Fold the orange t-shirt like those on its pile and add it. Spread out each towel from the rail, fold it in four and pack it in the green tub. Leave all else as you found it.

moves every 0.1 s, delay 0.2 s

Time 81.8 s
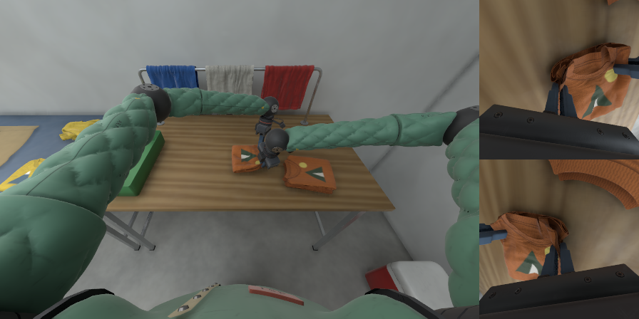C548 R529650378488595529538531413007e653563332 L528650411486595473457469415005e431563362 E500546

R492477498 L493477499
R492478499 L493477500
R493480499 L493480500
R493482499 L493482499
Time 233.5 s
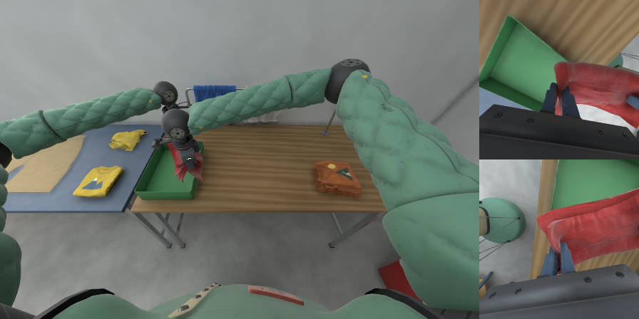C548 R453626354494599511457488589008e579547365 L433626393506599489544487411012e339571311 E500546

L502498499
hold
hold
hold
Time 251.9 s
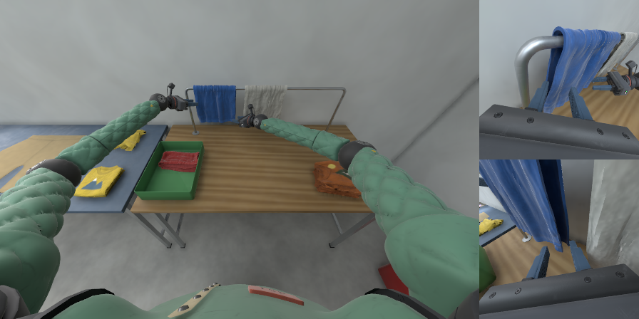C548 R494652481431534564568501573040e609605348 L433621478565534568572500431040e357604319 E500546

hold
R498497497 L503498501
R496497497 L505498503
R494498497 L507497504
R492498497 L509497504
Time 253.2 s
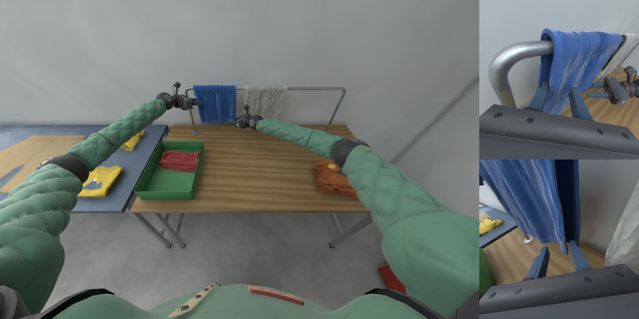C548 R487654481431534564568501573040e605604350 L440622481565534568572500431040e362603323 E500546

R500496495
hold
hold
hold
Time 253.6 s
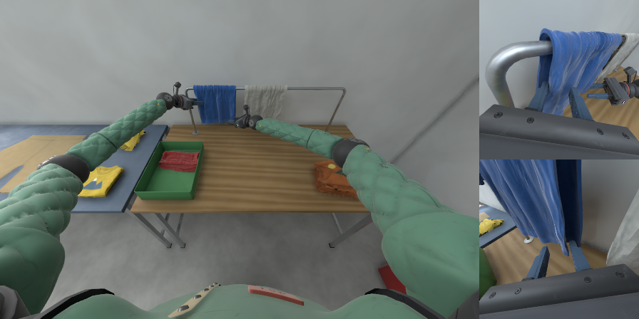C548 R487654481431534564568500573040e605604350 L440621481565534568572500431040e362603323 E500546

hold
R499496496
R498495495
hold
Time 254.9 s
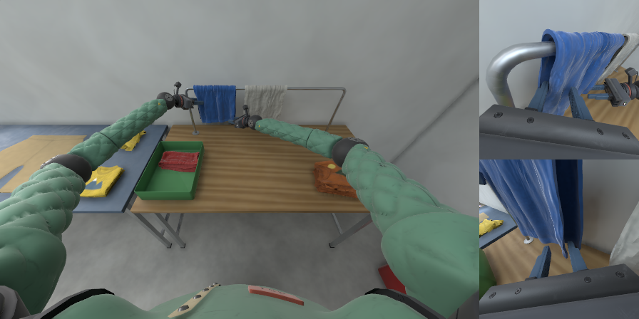C548 R486654481431534564568501573027e604604350 L440622483565534568572500431040e363604324 E500546

hold
R500497495500501500493
hold
R500495496500500499495
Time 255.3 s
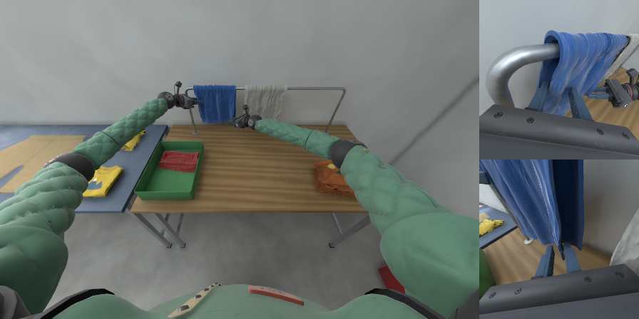C548 R486654481431533564568501573013e603605350 L440622485565534568572500431040e365604325 E500546

L501498499
R499495496500501500497
hold
hold
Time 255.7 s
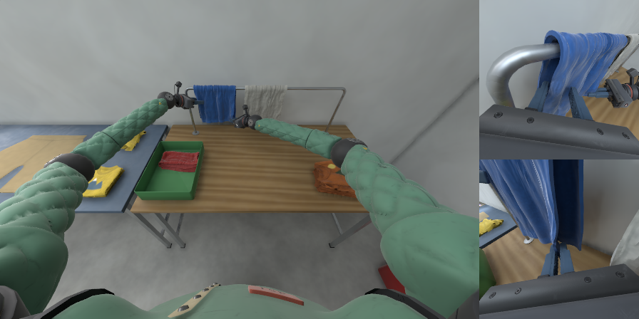C548 R486654481431534564568500573003e603604350 L440622485565534568572500431040e365604325 E500546

hold
R500496495501500500497
hold
hold
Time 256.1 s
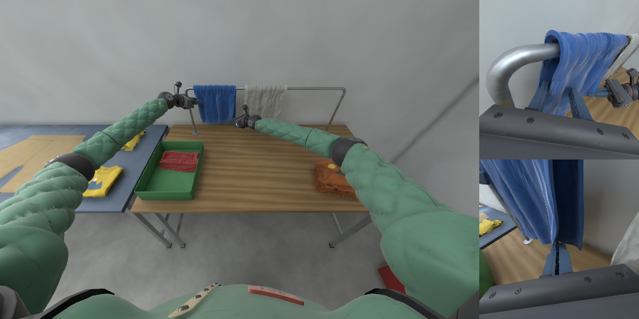C548 R486654482431534564568501573003e603603351 L440622485565534568572500431040e365604325 E500546

R500495496500500500504
hold
hold
L499498495
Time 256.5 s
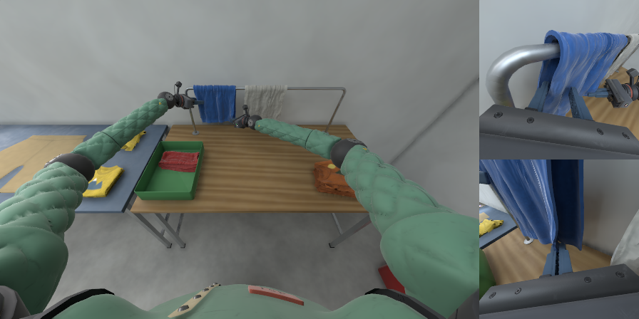C548 R486654482431534564568500573003e603605350 L440622485565534568572500431040e365604325 E500546

L497498492
L495499491
L496499492
L499498494
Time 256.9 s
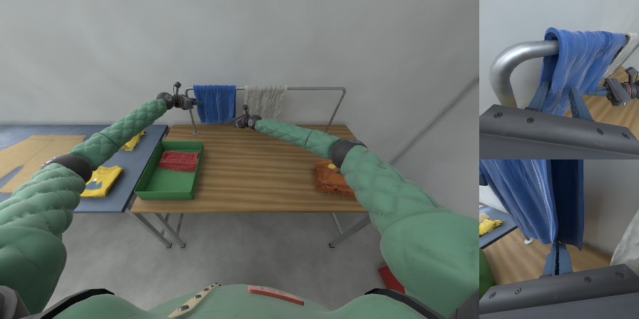C548 R486654481431534564568501573003e603605350 L439622483565534568572500431040e363604324 E500546

hold
hold
hold
hold
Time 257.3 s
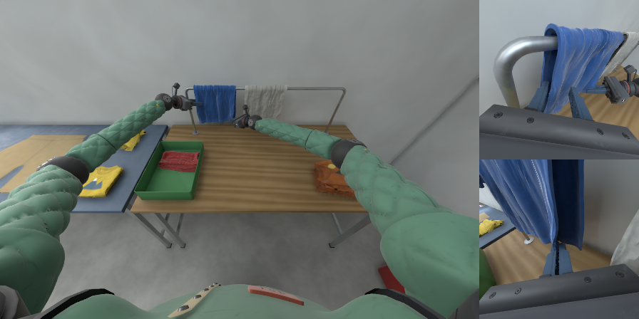C548 R486654482431534564568501573003e603605350 L438623481565534568572500431040e362604323 E500546

hold
L498499502500500500493
L496502505
L498505504500500500493
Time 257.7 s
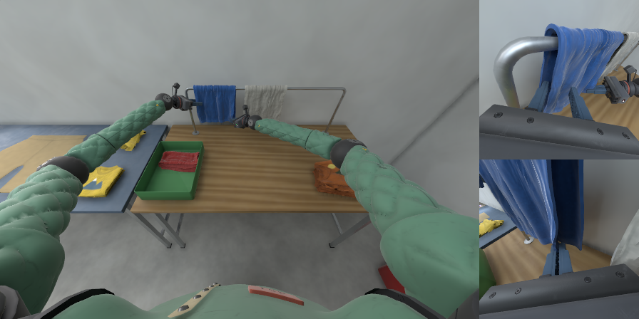C548 R486654481431534564568501573003e603605350 L438623481565534568572500431040e362604322 E500546

L500506502
L501506500500500500493
L502507499
L504509498500500501493
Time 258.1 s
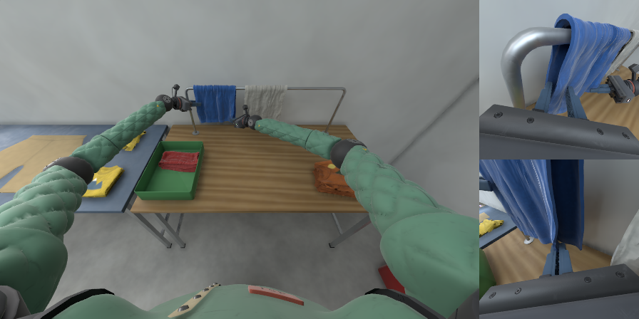C548 R486654481431534564568501573003e603605350 L437626484565534568572500431020e364606323 E500546

L505509498
L504505499501499500497
hold
L501497499500500500500
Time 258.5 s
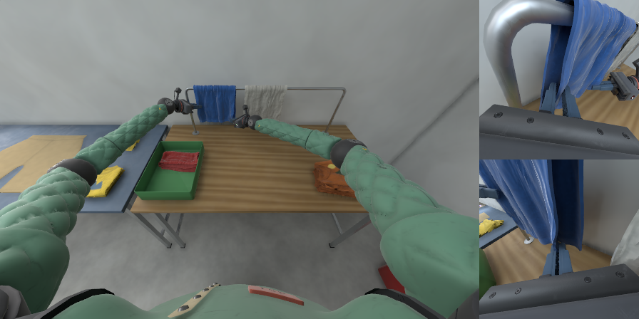C548 R486654482431534564568501573003e603605350 L438630483565534568572500431010e365608324 E500546

hold
hold
hold
hold
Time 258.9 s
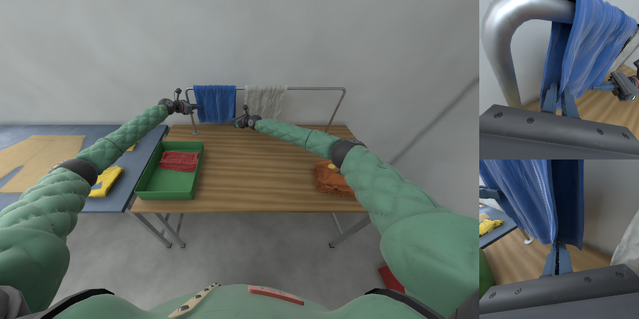C548 R486654481431534564568501573003e603605350 L438630484565534568572500431010e365609323 E500546

L502502498
L502507498
L502512498
L503514499
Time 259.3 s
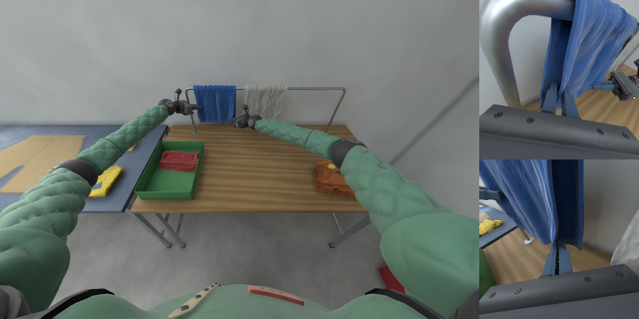C548 R486654482431534564568501573003e603605350 L438632483565534568572500431010e366609323 E500546

L503516498
L503516498
L501516498
L501516498
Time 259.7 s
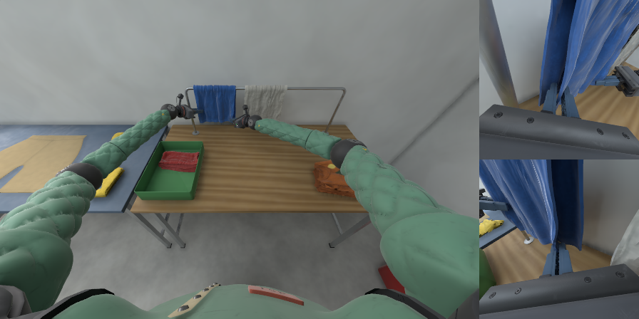C548 R486654481431534564568501573003e603605350 L439639483565534568572500431010e368613323 E500546

L502516498
L502515499
L501514499
L501512498
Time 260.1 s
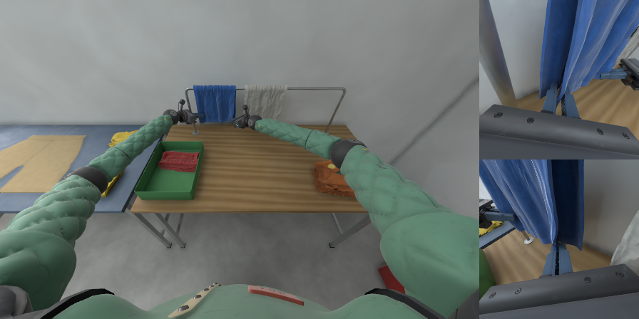C548 R486654482431534564568501573003e603605350 L439647483565534568572500431010e371617322 E500546

L501508498
L500504499
L501501499
hold
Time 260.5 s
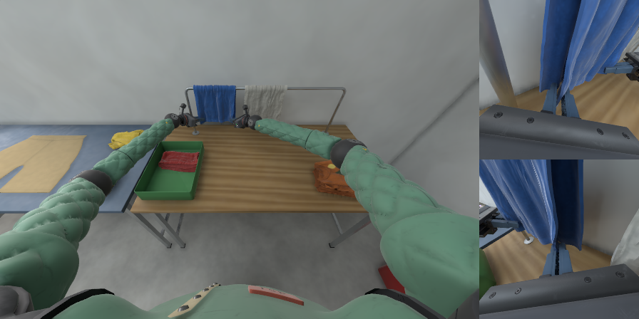C548 R486654481431534564568501573003e603605350 L439652483565534568572500431010e373620322 E500546

hold
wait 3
L500497498
hold
L500497499
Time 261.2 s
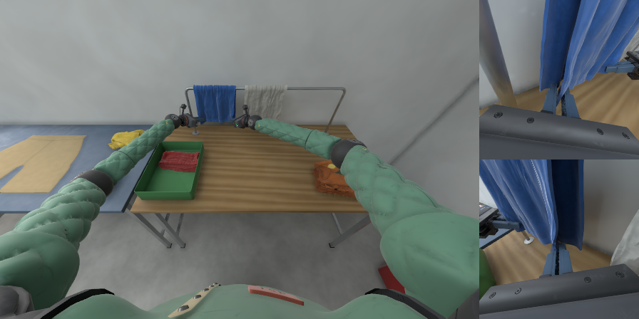C548 R486654482431534564568501573003e603605350 L439653483565534568572500431010e373621322 E500546

hold
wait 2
L501498498500500500497
L501499498
L501499499500500500497
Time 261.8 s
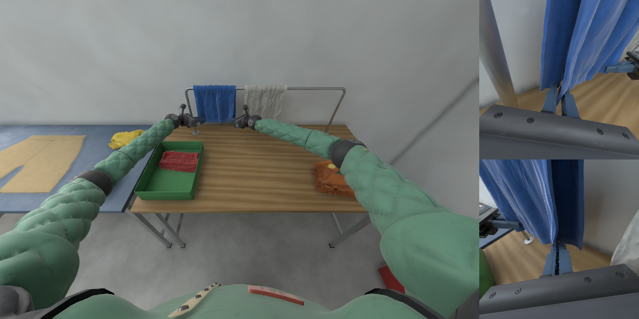C548 R486654482431534564568501573003e603605350 L439653483565534568572500431010e373621322 E500546

L501498499500500500497
hold
hold
hold
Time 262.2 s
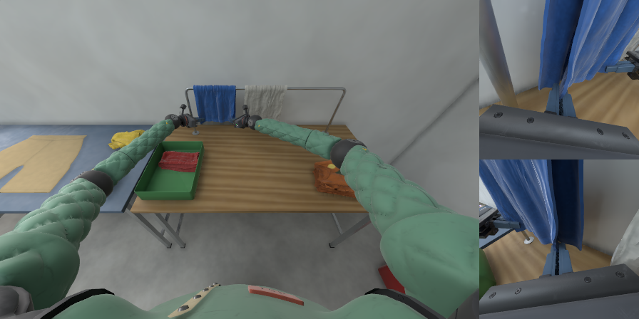C548 R486654482431534564568501573003e603605350 L439654483565534568572500431003e373621322 E500546

hold
L501497499500500501504
R500495493 L501497496
R500495488498501499500 L501497490498500500500e502497503
R500494483496501499500e501497501 L500496483497500500500
R499493477495500500500e503509496 L500493477495500500500
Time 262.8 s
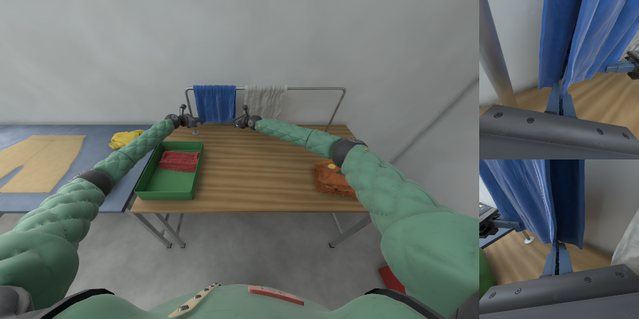C548 R486654480431534564568501573003e603604350 L439654482565535568572500431003e373621321 E500546

R499495472494500500500e506513493 L501492473494500500500
R500492473494500500500e507507494 L501490473494500500500
R500491473493501500500e507502496 L501490472494500500500
R500490473493501500500 L501489471492500500500
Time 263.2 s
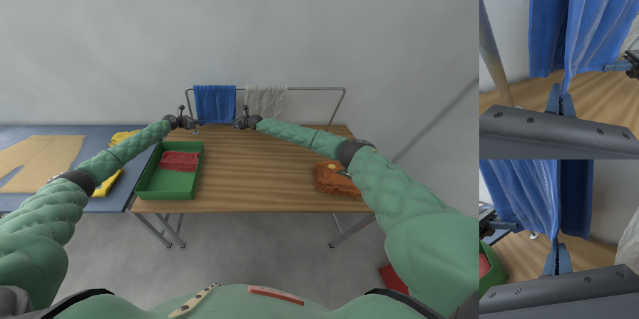C548 R486652473432540561568506573003e609604348 L439652473565539565573494432003e363616317 E500546

R500487471492500500500 L501487470491501500500
R500483468490499500500 L501482469490501500500
R502479467488499500500e511483502 L501478468489500500500
R501475466488500500500e511482502 L501474467488500500500
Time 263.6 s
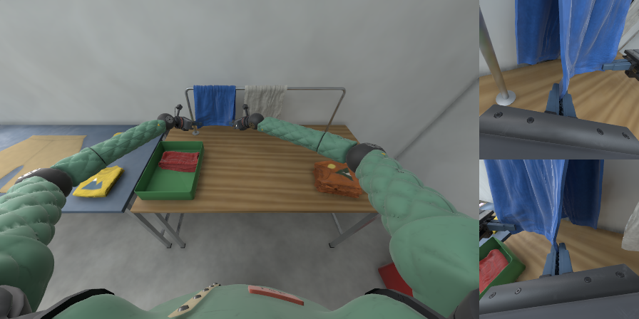C548 R486648462432546557569514571003e616606345 L439648460565547560573486433003e352607312 E500546

R502473468488500500500e510482502 L501472468488501500500
R501473470489499500500 L501473472489501500500
R502472474488499500500 L501472475488500500500
R501471476485500500500 L500470476485500500500
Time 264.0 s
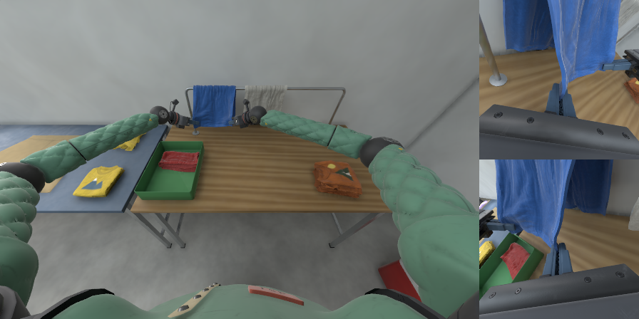C548 R487637449433556548569526567003e624598345 L440637447565556551573475436003e343596308 E500546

R502469477484500500500 L500469477484501500500
R502468478484499500500 L501468479484501500500
R502466479483499500500 L501466480483500500500
R502465481483500500500 L501465481483500500500
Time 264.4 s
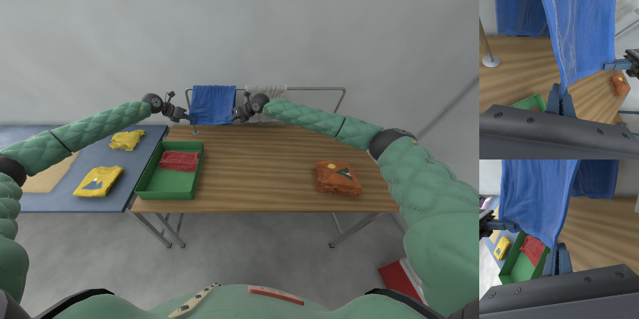C548 R488625438433565535569539560003e628590345 L439625437565565538572461443003e339587306 E500546

R502465483484500500500 L500464482484500500500
R501464484484500500500 L500464484484500500500e508482515
R501464486484500500500 L501463486485500500500
R502463488486500500500 L501463488486501500500
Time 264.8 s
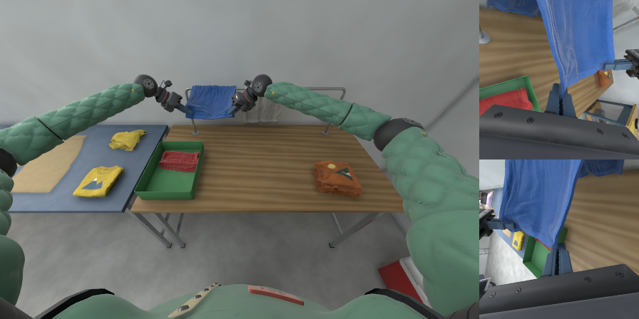C548 R488610431433572517570553549003e629582347 L439610429566573521572448455003e338578308 E500546

R502463489488500500500e488484509 L501463490487501500500
R502461490489500500500e488482509 L502462491488500500500
R502461491489500500500 L501461491489500500500
R501460491488500500500 L500459491489500500500
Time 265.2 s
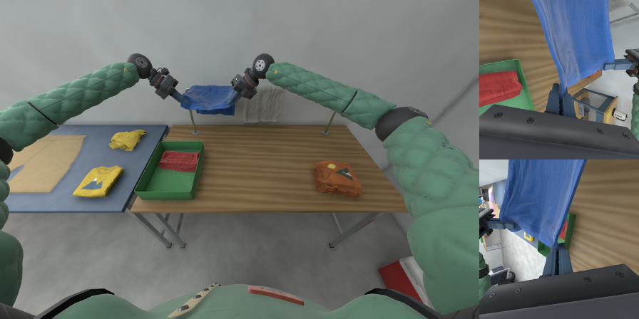C548 R488595426434575502570561537003e627574350 L439594425566575505572439466003e340570312 E500546

R501460491488500500500 L501459491489500500500
R501459493489500500500 L502459492489500500500
R501459494489500500500 L502459493489500500500
R502461494489500500500 L501460494489500500500
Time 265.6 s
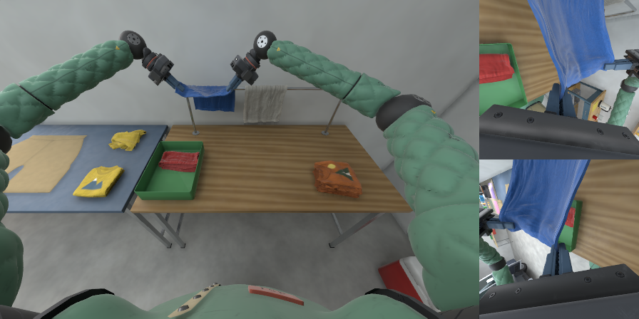C548 R489577422434574489570566526003e624565352 L439577421566574492571434477003e342563316 E500546

R502459493490500501500 L502459494490500500500
R502461493492500501500 L502460494492500500500
R502461494495500500500 L502461494495500500500e513484512
R502461494497500500500 L502462494497500500500
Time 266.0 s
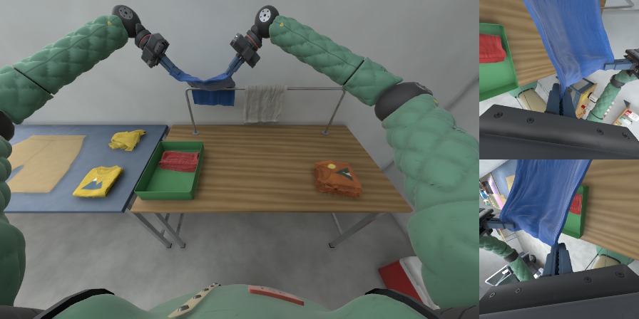C548 R489560420434572477570570515003e619558354 L439560419567572481571431488003e346557320 E500546

R502461494498500500500 L502461494498500500500
R503463495498500500500 L503462495498500500500
R503462496498500500500 L503461496498500500500
R504462495498500500500 L504462496498500500500
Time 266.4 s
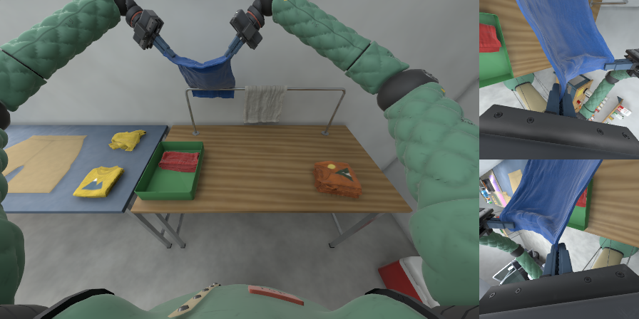C548 R489545418434571474570570512003e617550355 L440544417567571477571430491003e348549322 E500546

R504462496498500500500 L504462495498500500500
R505462496498500501500 L504462495498500500500
R504465496498500501500e486480503 L503465496498499500500
R504468496498500500500e488477501 L504469497498499500500e516485511
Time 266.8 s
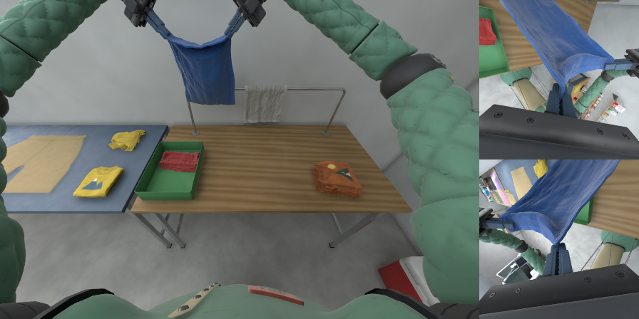C548 R490529417434570472570570510003e614542355 L441528416567570475571430493003e352542325 E500546

R503474497 L504474497
R502481498 L503480497499500500500
R502490498 L502489498
R502495499
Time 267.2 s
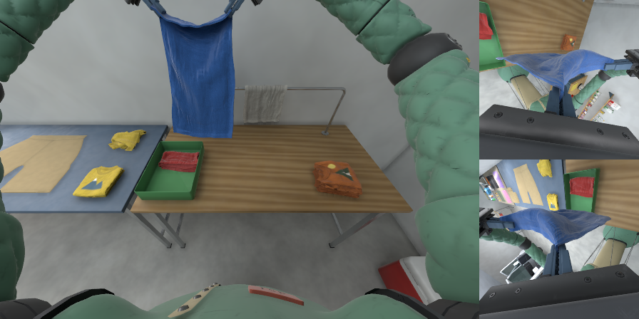C548 R491516417434569470570571509003e613532355 L441516415567570474571430495003e355535327 E500546

hold
hold
L502497498
hold
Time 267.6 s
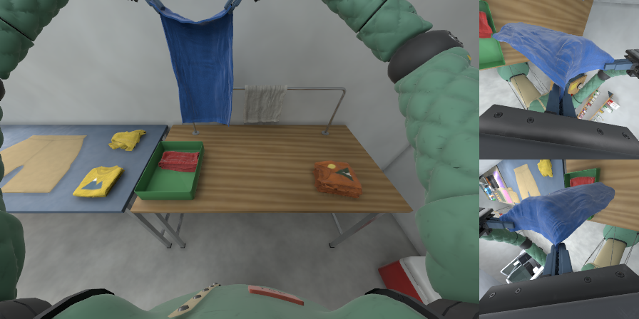C548 R492514417434569470570571508003e612531354 L441514415567569473571430496003e356534327 E500546

hold
R503498498 L503498498
hold
L502499498
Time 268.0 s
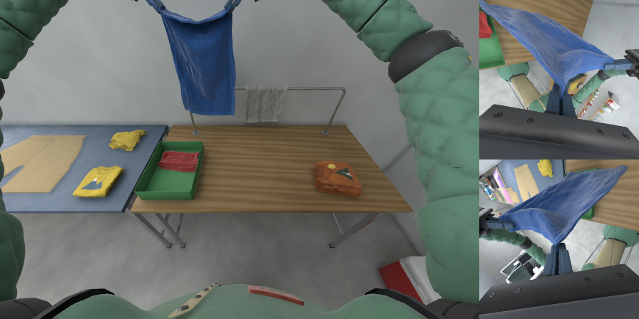C548 R492514416434569470570571509003e612531355 L442514415567569473571430496003e356534327 E500546

hold
L501498498
hold
hold
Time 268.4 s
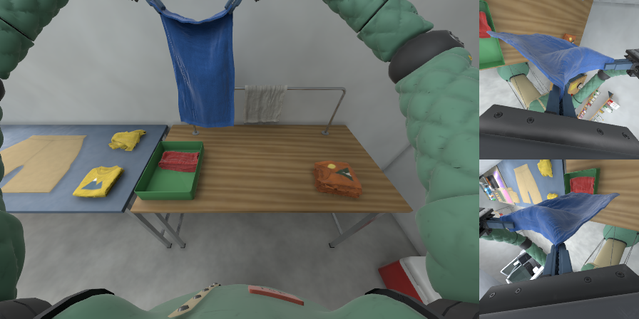C548 R492514416434569470570571508003e612531354 L442514415567569473571430496003e356534327 E500546

hold
hold
hold
hold
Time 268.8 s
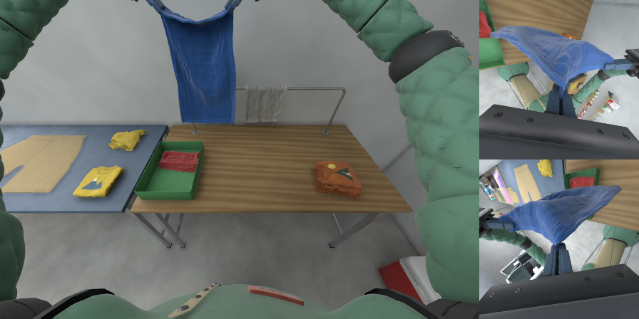C548 R492514416434569470570571509003e612531354 L442514415567569473571430496003e356534327 E500546

hold
hold
hold
hold
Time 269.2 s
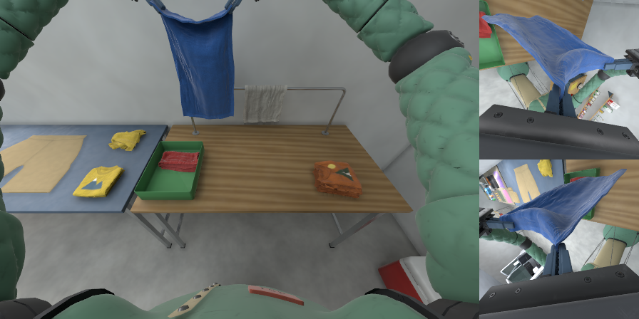C548 R492514416434569470570571509003e612531354 L442514415567569473571430496003e356534327 E500546

hold
hold
hold
hold
